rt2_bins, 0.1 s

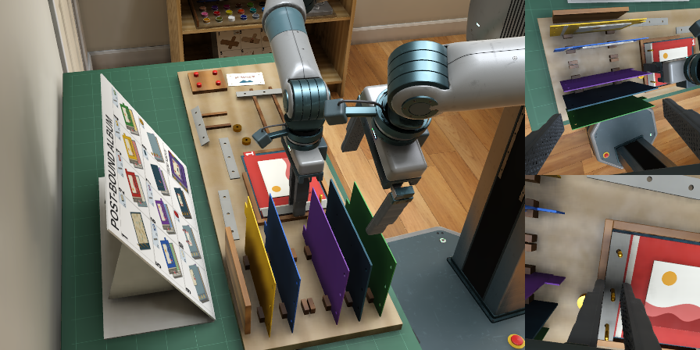R 582 89 41, 0 0 -100, -8 -100 0, 21. L 585 327 304, -3 -36 -93, -8 -93 36, 128. Base. Camera 959 926 924, -25 -71 -66, -95 31 3

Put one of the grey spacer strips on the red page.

0 128 128 128 128 128 128 193 128 128 128 128 128 128 0 128 128 128
